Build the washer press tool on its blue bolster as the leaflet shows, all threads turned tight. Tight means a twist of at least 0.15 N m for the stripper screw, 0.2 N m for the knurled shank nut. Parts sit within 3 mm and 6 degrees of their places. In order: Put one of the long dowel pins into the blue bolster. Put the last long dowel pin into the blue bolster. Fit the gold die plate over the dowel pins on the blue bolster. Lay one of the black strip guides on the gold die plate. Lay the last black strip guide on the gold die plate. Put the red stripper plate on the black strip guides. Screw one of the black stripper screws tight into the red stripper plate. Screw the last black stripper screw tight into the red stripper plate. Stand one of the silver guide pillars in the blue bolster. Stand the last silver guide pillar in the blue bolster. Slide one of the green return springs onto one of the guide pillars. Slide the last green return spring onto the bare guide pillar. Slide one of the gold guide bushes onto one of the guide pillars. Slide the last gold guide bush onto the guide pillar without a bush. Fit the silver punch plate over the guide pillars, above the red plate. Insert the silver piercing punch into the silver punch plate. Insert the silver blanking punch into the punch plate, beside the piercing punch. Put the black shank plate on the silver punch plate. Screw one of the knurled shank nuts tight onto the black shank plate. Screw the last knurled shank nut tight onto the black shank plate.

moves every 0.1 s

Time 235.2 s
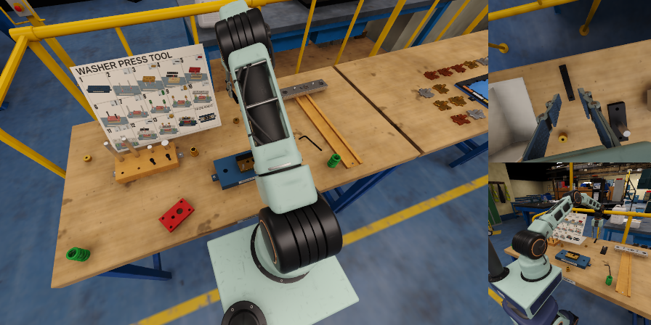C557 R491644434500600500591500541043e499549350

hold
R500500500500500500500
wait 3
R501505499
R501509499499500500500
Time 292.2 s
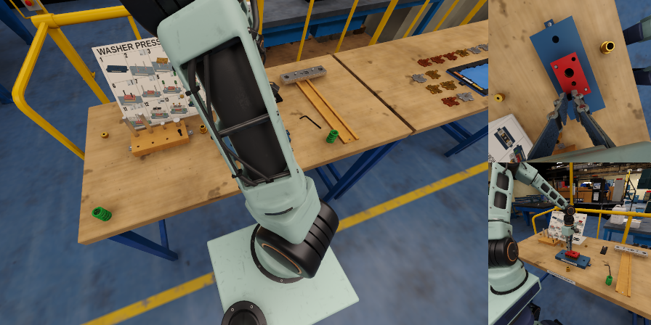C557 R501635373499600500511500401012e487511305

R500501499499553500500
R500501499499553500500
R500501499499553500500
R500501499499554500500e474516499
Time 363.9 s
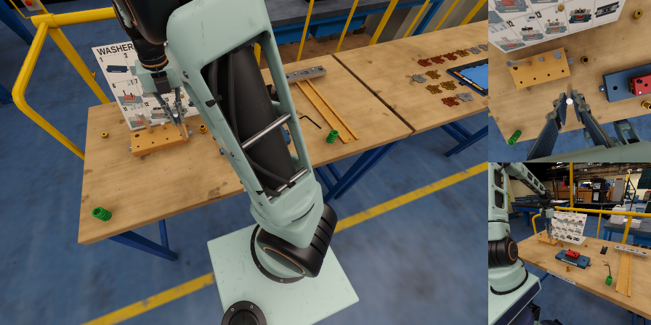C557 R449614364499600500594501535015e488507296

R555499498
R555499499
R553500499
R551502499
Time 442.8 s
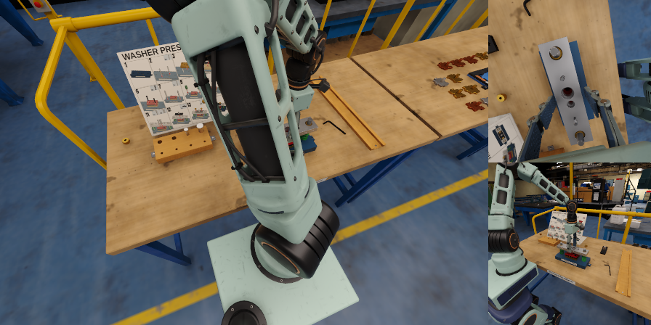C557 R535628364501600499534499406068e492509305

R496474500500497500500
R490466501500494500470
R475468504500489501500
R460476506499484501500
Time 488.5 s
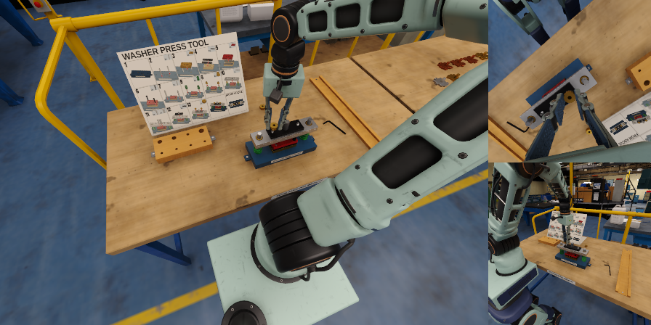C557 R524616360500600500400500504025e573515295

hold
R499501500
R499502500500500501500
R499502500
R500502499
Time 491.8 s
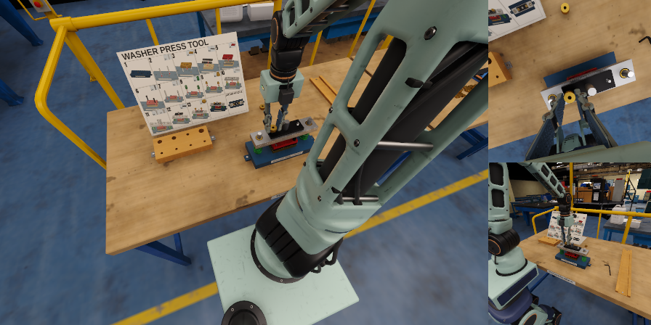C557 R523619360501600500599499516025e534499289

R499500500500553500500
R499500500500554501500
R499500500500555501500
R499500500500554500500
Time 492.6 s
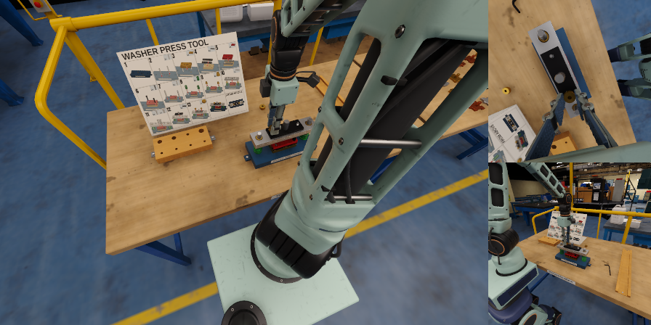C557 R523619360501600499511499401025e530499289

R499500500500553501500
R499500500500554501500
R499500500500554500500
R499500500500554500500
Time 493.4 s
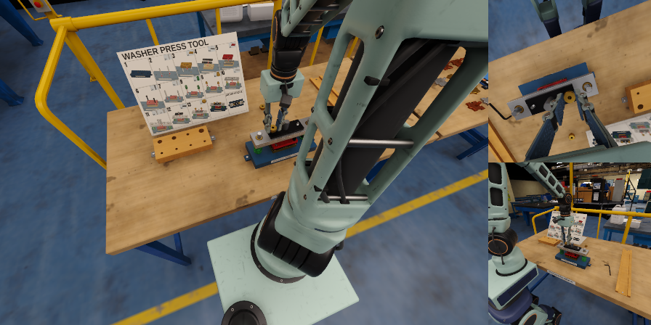C557 R523619360500600499403500475025e528498289

R500500500500508500500
R500500500500506500500e497499500
R500500500500505500500e491499500
R500500500500505500500e489499500
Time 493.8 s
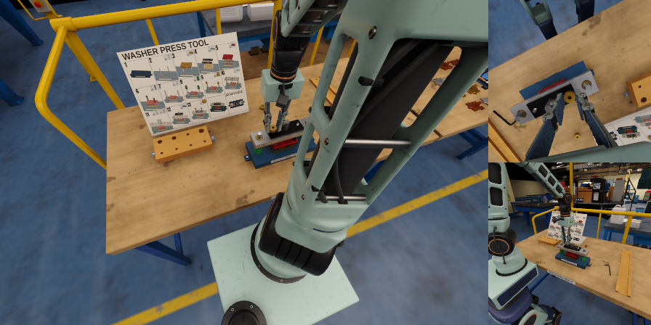C557 R523619360500600499401500483025e527498289

R500500500500506500500e488500500
R500501500500506500500e488500500
R500500500500505500500e488500500
R500499501500504500500e490500500
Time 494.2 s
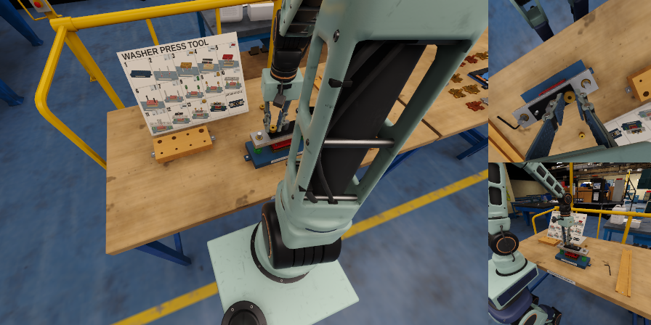C557 R524619360500600499400500491025e521498289

hold
hold
hold
R500500501501486500510
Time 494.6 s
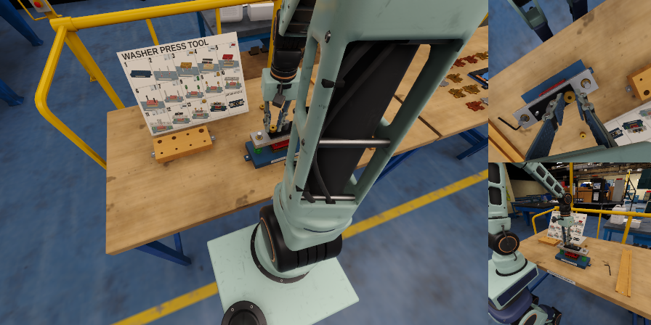C557 R524619360500600499400500490025e520498289

R500500501501470501509
R500500500500458501500
R500500499500451500500
R500500499500447500500
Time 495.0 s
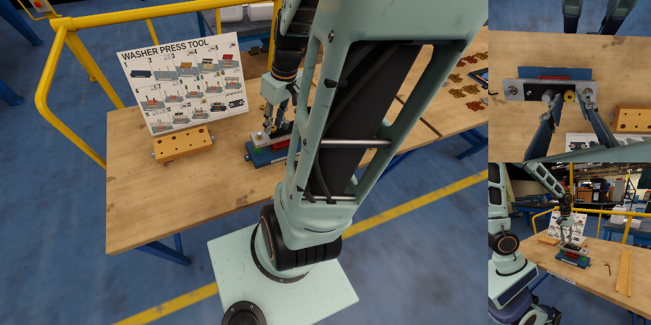C557 R523619360499600499427499431034e521498289

R500500499500446500500
R500500500500447500500
R500500500500446500500
R500500500500446500500
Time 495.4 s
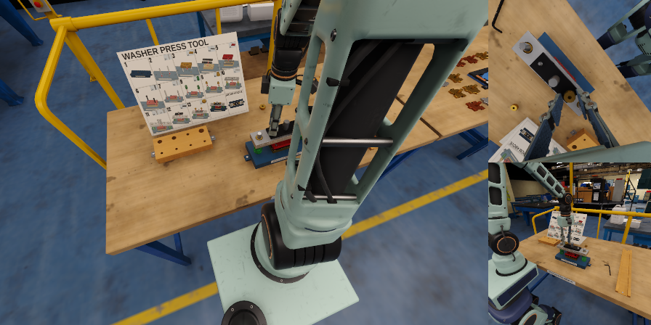C557 R524619360499600499499499400034e521498289

R500500500500446500500
R500500500500446500500
R500500500500446501500
R500500500500447501500
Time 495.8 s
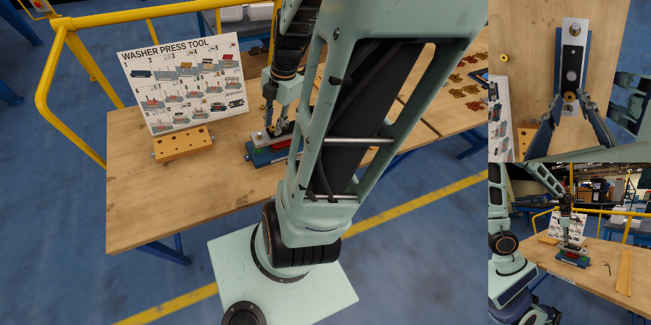C557 R524619360499600498572499430034e522498290

R500500500501447500500
R500500500501447500500
R500500500500447500500
R500500500500446500500
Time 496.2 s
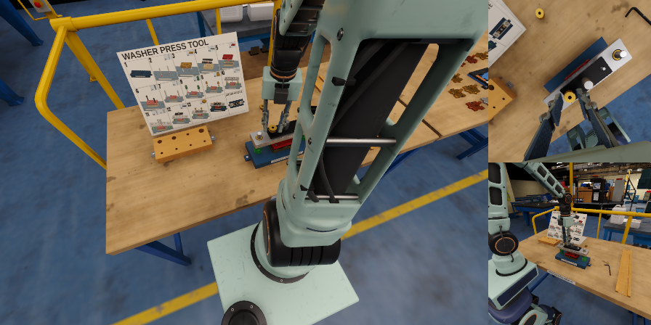C557 R523619360500600498600500503034e522498290

R500500500500446500500
R500500500500447500500
R500500500500447500500
R500500500500446500500
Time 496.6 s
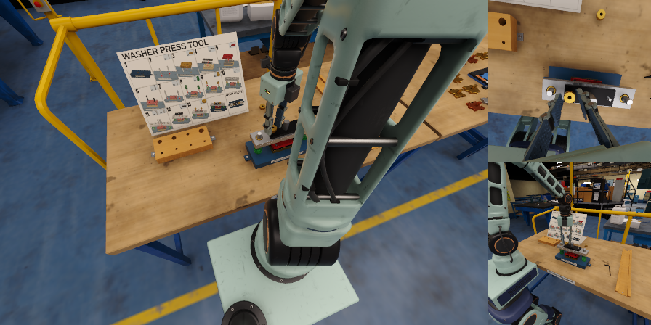C557 R523619360500600499567501574034e523498289

R500500500500447500500
R500500500500446500500
R500500500500446500500
R500500500501446500500
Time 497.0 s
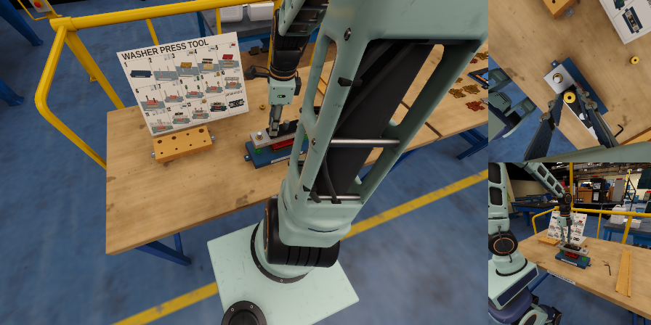C557 R523619360501600499494501600034e523498289

R500500500501446500500
R500500500500446500500
R500500500500447500500
R500500500500447500500
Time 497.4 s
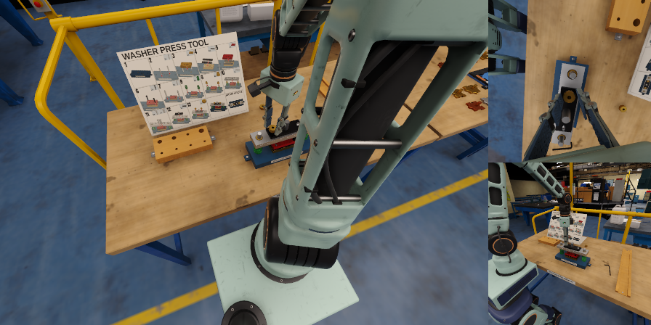C557 R523619360500600500424500564034e523498289

R500500500500450500500
R500500500500466500500
R500500500500484500500
R500500500500493500500
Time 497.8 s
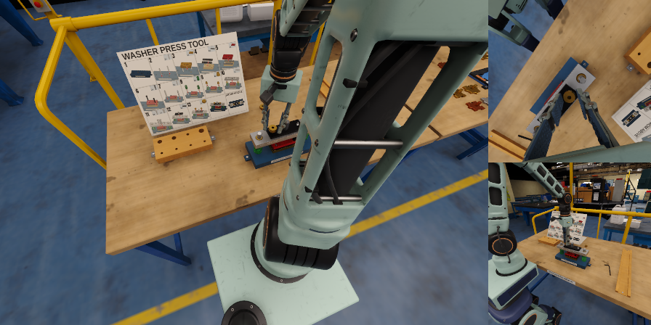C557 R523619360500600500404500526034e524498289

R500500500500494500500
R500500500500494500500
R500500500500494500500
R500500500500494500500
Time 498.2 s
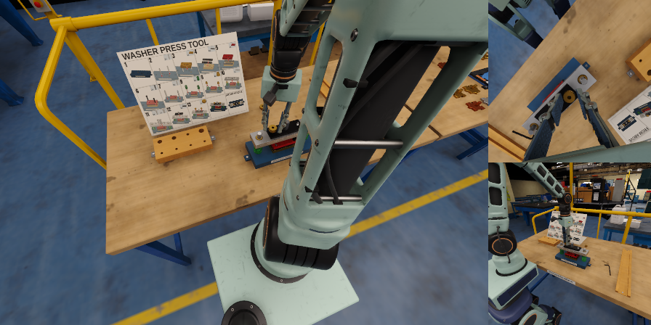C557 R523619360500600500401500517034e524498289

R500500500500494500500
R500501500500494500500e506500501
R500501500500494500500e512500502
R501500500500494501500e515501501
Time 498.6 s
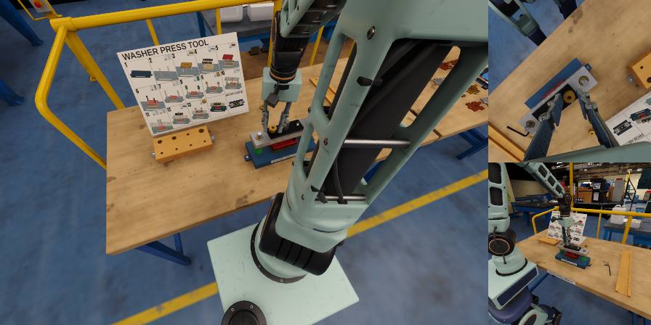C557 R523619360500600500400500508034e526498289

R500500500500494501500e515501500
R500500500500494500500e515502500
R500500500500494500500e515502500
R500500500500494500500e515502500
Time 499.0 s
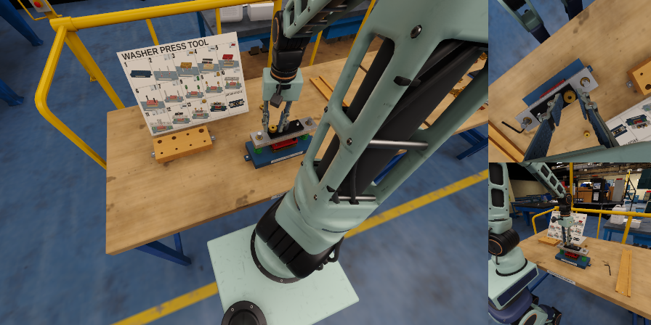C557 R524619360500600500400500499034e533499289

R500500500500494500500e515502501
R500500500500493500500e517503501
R500500499500485500500e532507503
R500501499500477501500e552515506
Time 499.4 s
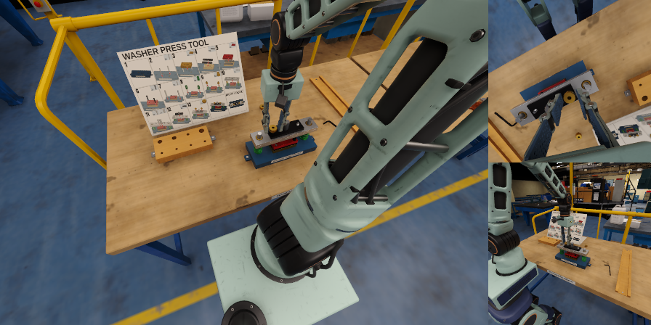C557 R524619360500600499402500480034e542501290

R500500500500473501500e565524509
R500500500500473501482e569534513
R499500500500473500500e570544518
R500500500500476500500e563551521
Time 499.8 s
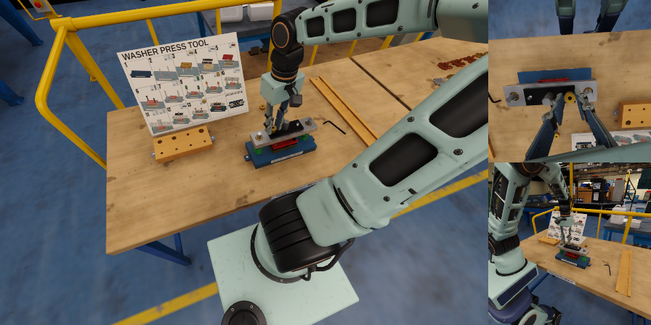C557 R523619360500600500418499443026e571515295

R499500501500486501500e539537515
hold
R499500500500499500500
hold
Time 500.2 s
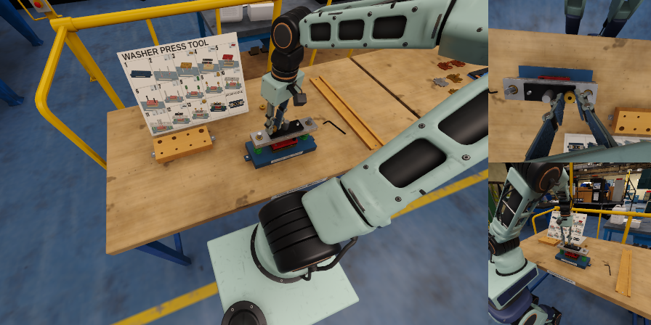C557 R524619360499600500423499436025e581524299

hold
hold
R499500500500515500500e504506503
R499500500499531500500
R499500501499542500500
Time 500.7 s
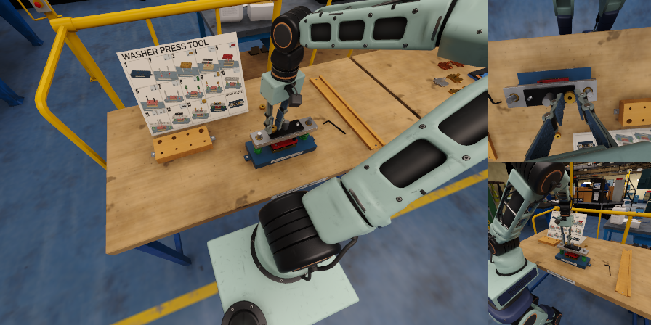C557 R523619360499600499411499455025e581524299

R499500501500549500500
R500500500500553500500
R500500500500554500500
R500500500499554500500e464474490
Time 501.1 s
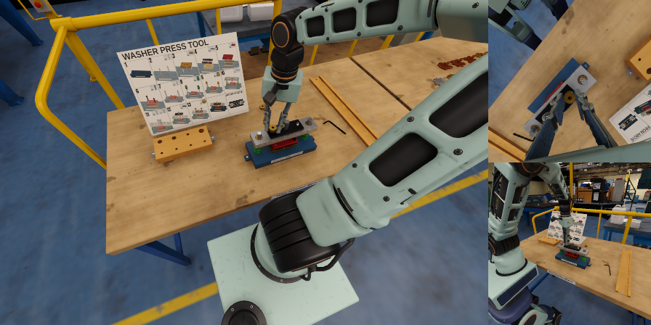C557 R523619360499600500405499530025e569513295

R500500501499553500500
R500500501500554499500
R501500500500553499500
R501500500499553499500
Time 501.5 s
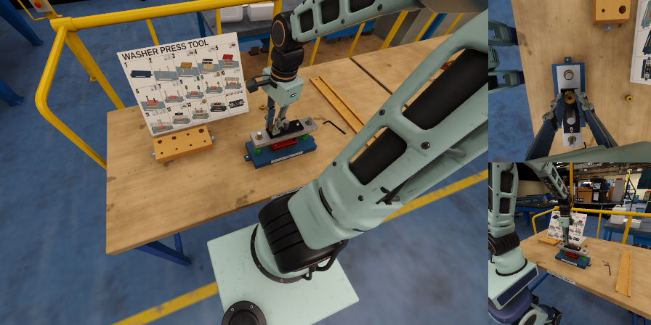C557 R523619360499600500455499589025e554504291

R501500500499554499500
R501500500499553499500
R501500500499553499500
R501500499499554500500
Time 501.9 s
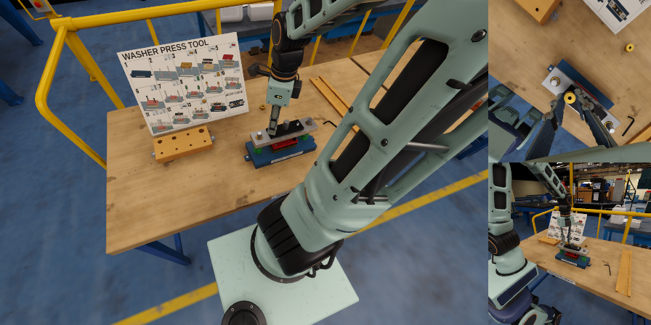C557 R523619361499600500533500594025e541500290

R501500499499553500500
R501500499498553500500
R500500499498553500500e494500502
R500500499499554500500
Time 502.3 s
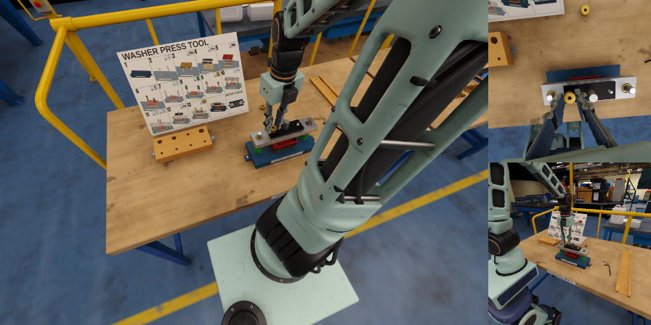C557 R523619361500600500591500541025e535499289

R500500499499553500500
R500500499499552501500
R500500499499553501500
R499500499499554501500
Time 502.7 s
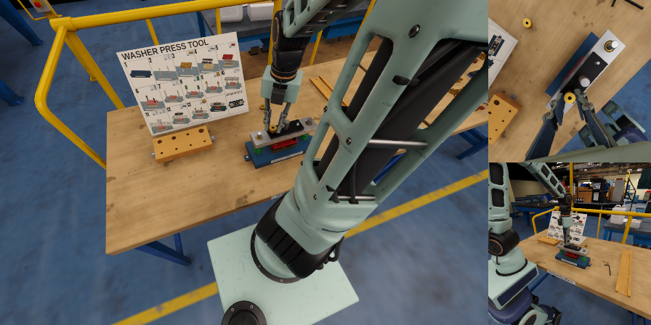C557 R524619361500600499593500463025e532499289

R499500499499554501500
R499500499500553500500e499500500
R499500499500554500500
R499500499500554501500
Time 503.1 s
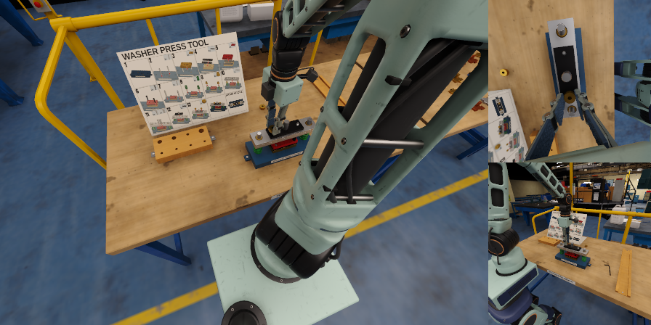C557 R524619360500600500538500408025e531499289

R499500500499554501500
R499500500499553501500
R499500500500554500500
R499500500500553500500
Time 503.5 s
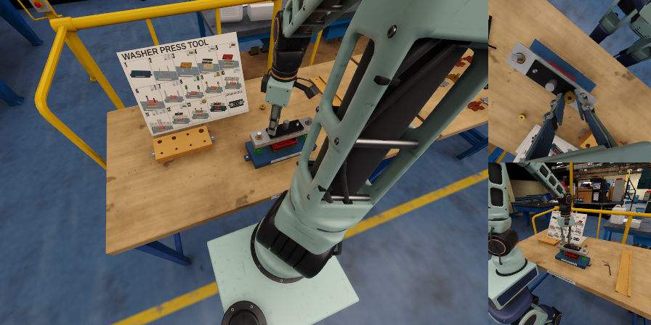C557 R524619360499600500460499408025e529498289

R499500501499554501500
R499500501499554501500
R499500501500550500500
R499500501500533500500
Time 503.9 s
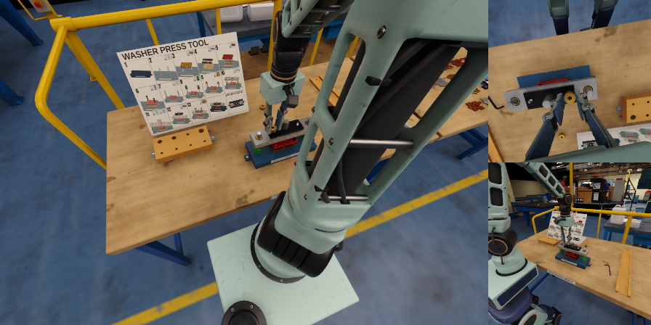C557 R523619360500600500407500464025e528498289

R500500501500516501500
R500500501500507501500
R500501500500506500500
R500501500500506500500e495500501
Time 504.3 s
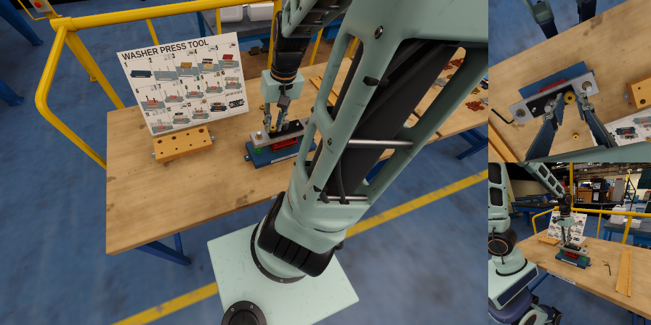C557 R523619360500600500402499481025e527498289

R500500501500506500500e490500501
R500501500499505500500e488500502
R500501500500505500500e488500502
R500500501500505500500e488500500
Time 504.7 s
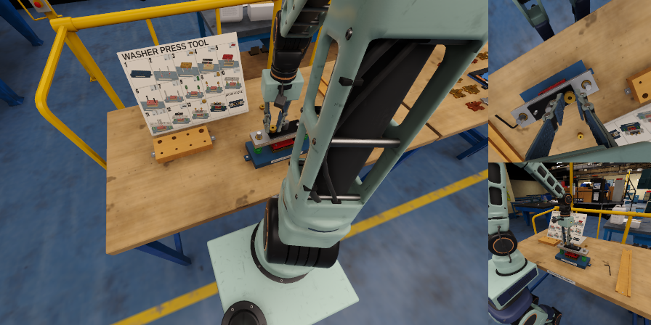C557 R523620360499600499401499489025e523498289

R500500501500504500500e492501500
Re497500500
hold
hold
